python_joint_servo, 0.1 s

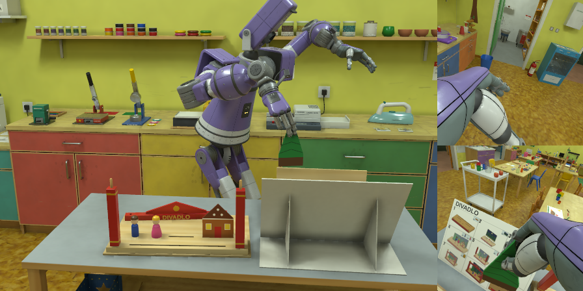R joints 88 66 -49 90 -122 75 -113, 595 -411 363, 24 28 -93, 75 -66 -1, 0, tips 15 40 124, 24 54 125, 6 54 126, -10 43 55. L joints 15 121 28 135 67 -64 146, 478 246 512, 64 -40 -65, -53 -85 0, 96, tips 15 12 123, 21 -106 124, 4 -106 125, -13 -107 122. Torso joints 475. Base. Camera 1415 -1565 704, -68 68 -27, 71 70 0
right.servo_j([1.542, 1.155, -0.862, 1.570, -2.131, 1.303, -1.971])
right.gripper.move(0.000)
right.move_thumb(0.015, 0.040, 0.124)
right.move_index(0.024, 0.054, 0.125)
right.move_middle(0.006, 0.054, 0.126)
right.move_ring(-0.010, 0.043, 0.055)
left.servo_j([0.257, 2.117, 0.493, 2.359, 1.173, -1.120, 2.553])
left.gripper.move(0.096)
left.move_thumb(0.015, 0.012, 0.123)
left.move_index(0.021, -0.106, 0.124)
left.move_middle(0.004, -0.106, 0.125)
left.move_ring(-0.013, -0.107, 0.122)
torso.move(0.475)
base.move(0.000, 0.000, 0.000)

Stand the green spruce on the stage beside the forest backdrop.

right.servo_j([1.541, 1.157, -0.862, 1.570, -2.132, 1.301, -1.971])
right.move_thumb(0.022, 0.085, 0.095)
right.move_index(0.018, 0.031, 0.113)
right.move_middle(0.003, 0.028, 0.108)
left.servo_j([0.254, 2.121, 0.495, 2.359, 1.174, -1.120, 2.556])
base.move(0.011, 0.028, 0.092)
